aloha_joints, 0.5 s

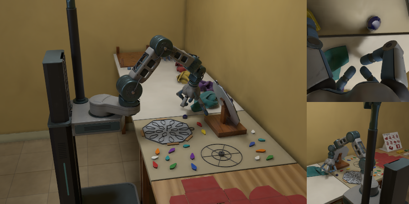R joints 35 -45 33 100 -25 48 -106, 561 77 34, -10 27 -96, -69 68 26, 129, tips 0 -127 135, 21 0 125, 0 21 125, -21 0 125. Torso joints 576. Base. Camera 22 -1645 884, 17 89 -42, 98 -19 0
[0.607, -0.785, 0.578, 1.737, -0.431, 0.835, -1.849, 0.80, 0.000, -0.127, 0.135, 0.021, 0.000, 0.125, 0.000, 0.021, 0.125, -0.021, 0.000, 0.125, 0.576, 0.000, 0.000, 0.000]

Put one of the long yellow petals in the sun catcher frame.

[0.700, -0.936, 0.420, 2.022, -0.401, 0.723, -1.897, 0.78, 0.000, -0.122, 0.139, 0.021, 0.000, 0.125, 0.000, 0.020, 0.125, -0.021, 0.000, 0.125, 0.576, 0.000, 0.000, 0.000]
